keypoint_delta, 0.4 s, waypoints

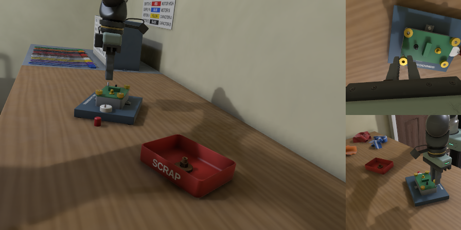R -166 167 785, 0 100 0, 26 0 -97, 16. Camera 256, 5 32 95, 99 -14 0

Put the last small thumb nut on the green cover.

R499501501498500480505500519
